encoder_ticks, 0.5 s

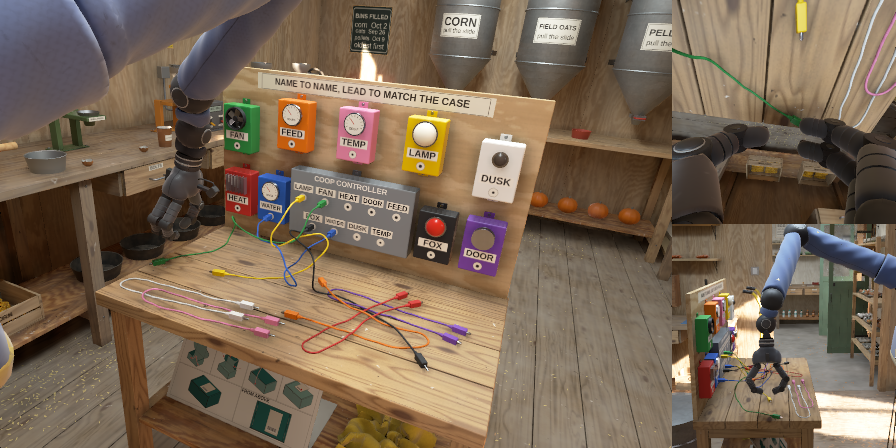R joints 115 4 -128 106 -35 16 -2, 658 172 86, -6 23 -97, -97 -25 0, 33, tips 0 -29 158, 15 27 160, -15 28 160. Torso joints 721. Base. Camera -6 -683 542, 80 48 -37, 54 -84 8
3356,2096,588,3254,1647,2225,2025,33,0,-29,158,15,27,160,-15,28,160,721,0,0,2048

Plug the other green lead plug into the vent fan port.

3342,2055,578,3199,1640,2349,1585,33,0,-29,158,15,27,160,-15,28,160,720,0,0,2048
